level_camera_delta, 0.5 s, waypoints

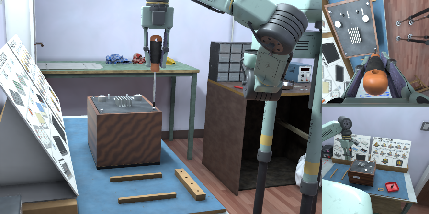R -10 130 1084, 0 100 0, 99 0 12, 29. Base. Camera 441, 1 24 97, 100 -4 0

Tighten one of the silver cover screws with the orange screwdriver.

R499499499500380500471 B500500500
